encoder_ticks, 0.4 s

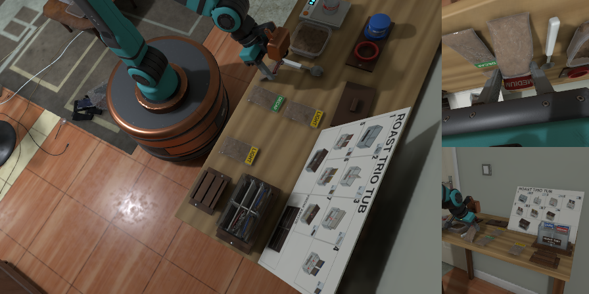R joints -42 -12 127 -11 31 18, 506 367 848, 48 29 -83, -52 85 0, 48. Camera 984 97 1640, -39 1 -92, 45 87 -18
1575,1913,3492,1924,2400,2248,48

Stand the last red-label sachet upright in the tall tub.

1594,1854,3521,1891,2315,2264,48
